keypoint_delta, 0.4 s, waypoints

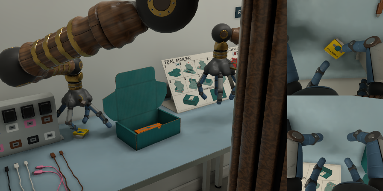R 322 437 1177, 0 100 0, -99 0 16, 95, tips 0 -57 178, 58 0 178, -1 57 178, -57 0 179. L -309 540 1135, 0 100 0, -31 0 -95, 55, tips 0 38 168, 146 0 158, 0 -37 168, -144 0 160. Base. Camera 590, -1 34 94, 100 4 0

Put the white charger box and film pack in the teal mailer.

R500500501t500500500i500500500m500500500r500500500 L500500500498501496501501505t500505505i495500505m500500501r505500505 B500500500
